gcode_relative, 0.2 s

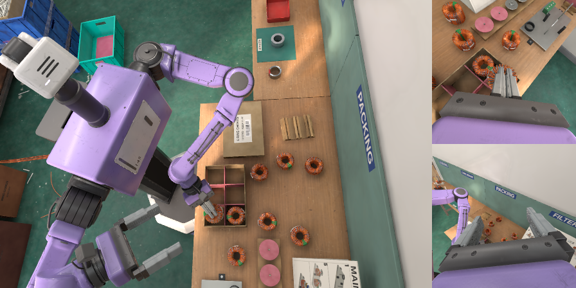R 377 -207 581, 58 76 -29, 81 -51 29, 94. L 363 -118 126, 54 -40 -74, -59 -80 0, 4. Base. Camera 582 -177 1165, -26 27 -92, 92 35 -16

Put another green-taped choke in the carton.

T2 G91 G1 X0.2 Y-0.5 Z-4.2 A0.0 B0.0 C0.0 S9.0
